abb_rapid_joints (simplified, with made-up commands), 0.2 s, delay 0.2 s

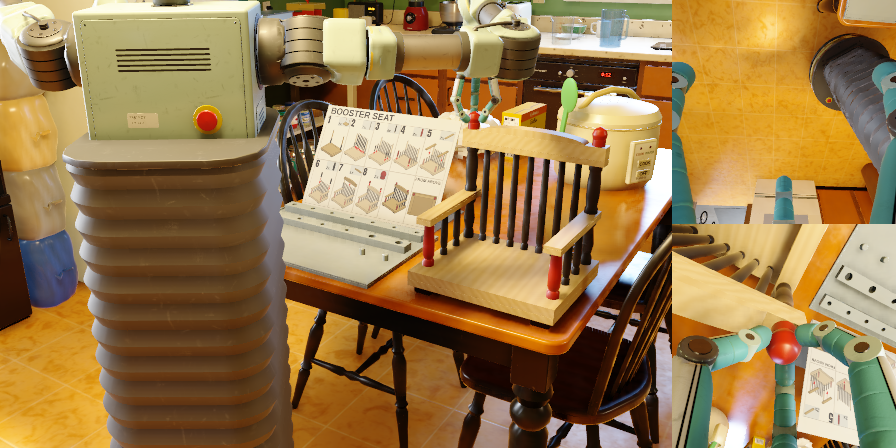R joints 60 84 -48 94 -138 128 92, 379 -566 343, 0 0 -100, 63 78 0, 23, tips 0 -20 146, 18 8 146, -16 10 145. L joints 114 43 -97 91 -114 122 -83, 511 253 465, 0 0 -100, 0 -100 0, 142, tips 0 82 147, 71 -41 147, -71 -41 147. Torso joints 471. Base. Camera -1219 -295 712, 93 2 -36, 2 -100 -2
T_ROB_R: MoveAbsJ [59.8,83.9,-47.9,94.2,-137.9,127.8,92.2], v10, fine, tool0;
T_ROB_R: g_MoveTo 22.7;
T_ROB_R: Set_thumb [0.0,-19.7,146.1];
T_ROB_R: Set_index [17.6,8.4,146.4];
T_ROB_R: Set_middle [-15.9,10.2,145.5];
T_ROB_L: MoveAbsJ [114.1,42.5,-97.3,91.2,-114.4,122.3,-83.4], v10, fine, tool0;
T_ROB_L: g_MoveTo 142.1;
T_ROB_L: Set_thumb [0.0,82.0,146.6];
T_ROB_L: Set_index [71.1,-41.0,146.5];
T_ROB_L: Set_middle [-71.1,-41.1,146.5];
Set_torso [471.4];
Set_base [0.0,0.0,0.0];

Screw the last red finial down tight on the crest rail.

T_ROB_R: MoveAbsJ [59.4,83.8,-47.4,93.9,-138.2,128.0,96.6], v10, fine, tool0;
T_ROB_R: g_MoveTo 8.0;
T_ROB_R: Set_thumb [1.0,10.4,127.2];
T_ROB_R: Set_index [-20.4,-8.4,116.5];
T_ROB_R: Set_middle [10.1,-16.9,121.5];
T_ROB_L: MoveAbsJ [114.0,42.5,-97.3,91.1,-114.4,122.3,-83.4], v10, fine, tool0;
